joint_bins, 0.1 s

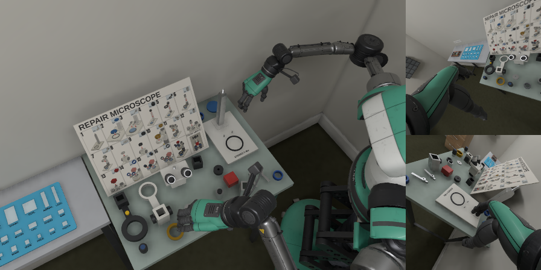R joints 59 80 -43 113 97 -61 -19, 495 -283 116, 0 0 -100, 69 72 0, 72, tips 15 5 125, 23 91 126, 6 92 126, -10 40 66, -22 39 59. L joints 104 61 -53 101 75 -98 33, 540 296 341, 0 0 -100, -100 0 0, 96, tips 15 12 123, 21 -106 124, 4 -106 125, -13 -107 122, -28 -104 102. Torso joints 177. Base. Camera 486 607 1229, 12 -53 -84, -97 -25 2

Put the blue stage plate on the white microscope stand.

132 113 127 108 123 122 119 192 128 130 128 128 127 127 128 128 128 128 128 128 128 128 128 128 128 128 128 128 128 128 255 128 128 128 128 128 128 128 128 128 128 128 128 128 128 128 128 128 128 128
